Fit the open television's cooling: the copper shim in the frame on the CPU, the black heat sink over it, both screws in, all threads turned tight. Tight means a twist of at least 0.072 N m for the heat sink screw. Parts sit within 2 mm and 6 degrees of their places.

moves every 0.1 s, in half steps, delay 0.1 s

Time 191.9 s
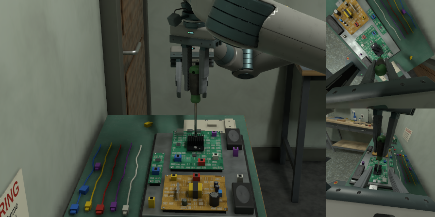C522 R516619567495547412400500506061e572631676 L518610551500600500417500556033e534542468

L500500498500554500500
L500500498500540500500
L502500499500524500500
hold
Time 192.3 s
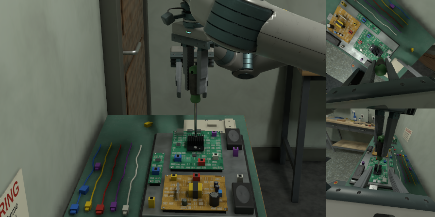C522 R516619567495547412400500506061e572631676 L518610551500600500433500575033e533544468

hold
hold
hold
R499496498500500500490 L502498499500500500500
R497494497498500500500 L502496499500496500500
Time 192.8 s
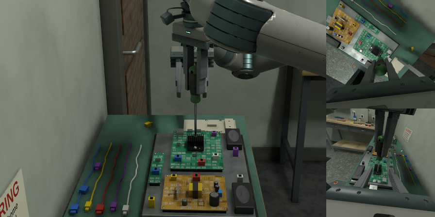C522 R516619567495547412400500506061e572631676 L518610552500600500435500576033e533545468

R491492496 L502490499500488500500
R489490495496500501500 L502482499500476500500
R485488494496500501500 L502472499500452500500e510474502
R485486494494500501500 L503468497500428500500e514466503
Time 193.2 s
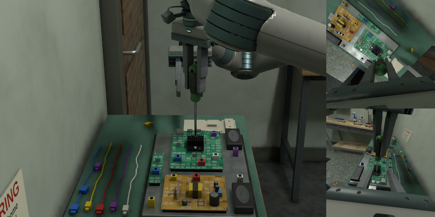C522 R514618567495546411400500506051e571631676 L518609551500600500429500571033e533544468

R485486494494500501500 L503470497502402499500e516462500
R485486494494500501500 L501474494503384497500e518464494
R483486494 L500480492506374491500e518470484
R483486494496500501500 L498486489509370488500e518476476
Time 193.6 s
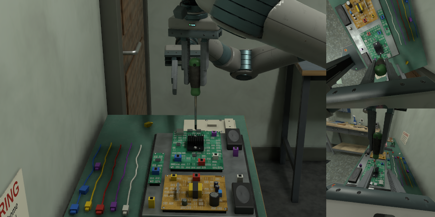C522 R512616566495542410400500506051e570631674 L518604551501600501403501525033e536538468

R485486494496500501500 L495490488512368486500e520480468
R485488494494500501500 L493494488514366485500e522482462
R485486494494500501500 L493494488514366485500e522482458
R485486494494500501500 L493494488514368485500e525480457
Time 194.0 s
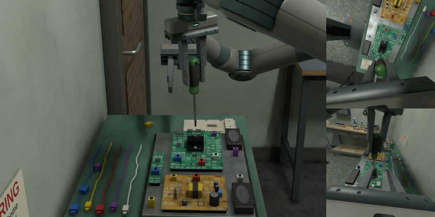C522 R509614565495540408400500506051e569631672 L517603550505599510412509453033e540533463

R485486494 L491494487515368481500e527480457
R485486494496502501500 L489496487516370477500e527484457
R483486494494502501500 L485498486518372469500e523494454
R483486496 L483500484522374462500e521504447
